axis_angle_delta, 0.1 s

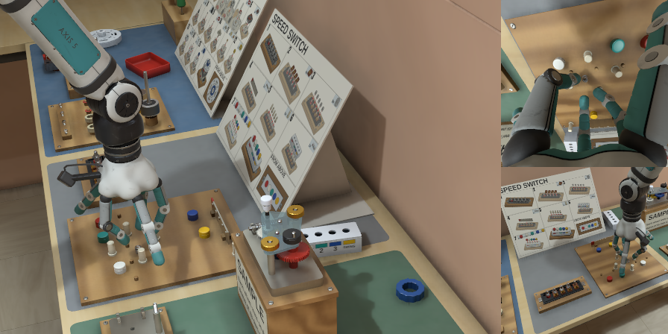R 518 150 855, 0 0 -100, 92 39 0, 31, tips 0 -24 147, 113 -37 129, 14 19 147, -14 19 147, -112 -36 129. Camera 335 -1027 1642, 28 82 -50, 93 -35 -6

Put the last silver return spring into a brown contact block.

position: -0.1 0.1 -1.6; gripper: 2.0; thumb: 0.0 0.6 0.0; index: 0.1 0.0 0.0; middle: -0.3 -0.3 0.0; ring: 0.3 -0.4 0.0; little: 0.1 0.0 0.0
